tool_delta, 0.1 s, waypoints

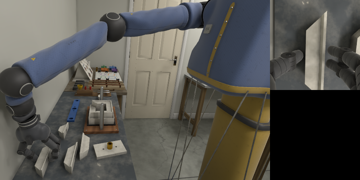R -328 515 578, 9 97 23, 98 -13 17, 47, tips 0 -36 176, 15 34 178, -15 34 178. Camera 551, 3 33 94, 100 -9 0

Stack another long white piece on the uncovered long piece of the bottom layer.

R500500500500500500494t500505500i500495500m500495500
